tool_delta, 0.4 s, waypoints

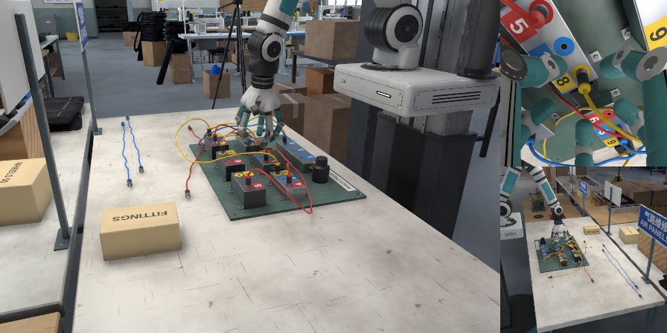R 22 349 1043, -6 99 12, -44 -14 89, 57, tips 0 -36 146, 34 -11 147, 22 30 146, -21 30 147, -34 -11 146. Base. Camera 437, 0 39 92, 100 0 0

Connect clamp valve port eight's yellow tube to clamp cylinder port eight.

R487534457504491483500t500500500i500500500m500500500r500500500l500500500 B500500500
